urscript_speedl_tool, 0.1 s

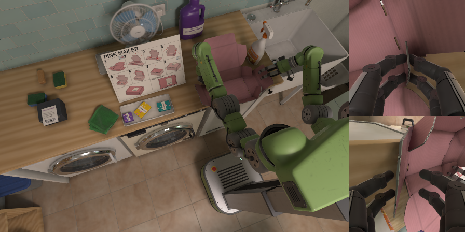R 545 1027 666, -64 77 0, -70 -59 -40, 41, tips 18 -28 146, 18 29 147, -18 29 146, -18 -29 146. L 214 1061 644, 26 96 -8, -96 27 8, 0, tips 18 6 146, 18 -7 146, -18 -5 146, -18 7 146. Base. Camera 2021, 2 93 36, 100 -2 0

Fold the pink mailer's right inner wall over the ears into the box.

speedl(in_tool([0.000, 0.000, 0.000, 0.00, 0.00, 0.00]), a=5) # right
rq_move(172) # right
set_thumb([0.000, 0.000, 0.000]) # right
set_index([0.000, 0.000, 0.000]) # right
set_middle([0.000, 0.000, 0.000]) # right
set_ring([0.000, 0.000, 0.000]) # right
speedl(in_tool([0.016, -0.017, -0.006, -0.34, -0.18, -0.16]), a=5) # left
rq_move(255) # left
set_thumb([0.000, 0.000, 0.000]) # left
set_index([0.000, 0.000, 0.000]) # left
set_middle([0.000, 0.000, 0.000]) # left
set_ring([0.000, 0.000, 0.000]) # left
set_base([0.000, 0.000, 0.00])
